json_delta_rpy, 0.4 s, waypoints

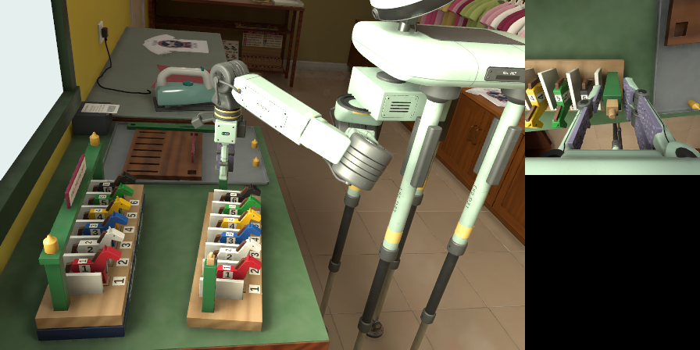R 599 63 961, 0 0 -100, -20 -98 0, 35. Base. Camera 756 1028 1524, -23 -83 -50, -97 20 10

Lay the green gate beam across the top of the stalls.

{"arm": {"position": {"x": -0.7, "y": -9.6, "z": 66.2}}, "base": {"forward": -0.1, "left": 0.0, "turn_left": 0.0}}
